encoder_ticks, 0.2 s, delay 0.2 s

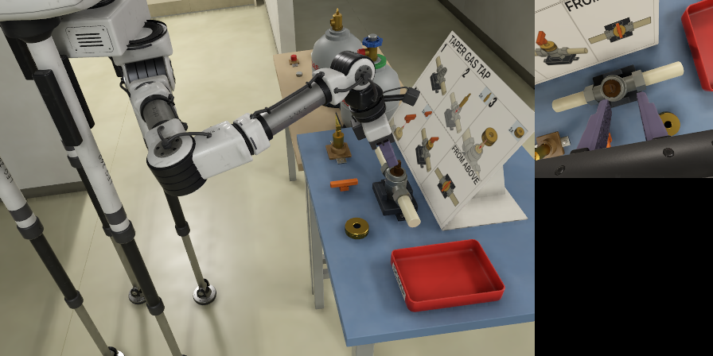R joints 69 88 -78 106 81 -82 -151, 786 -129 156, 37 6 -93, 13 -99 -1, 34. Torso joints 632. Base. Camera 683 -939 784, -16 75 -64, 99 12 -10
2836,3049,1161,3253,2974,1110,327,34,632,0,0,2048

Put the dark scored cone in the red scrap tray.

2810,3016,1121,3256,2912,1172,308,29,635,0,0,2048
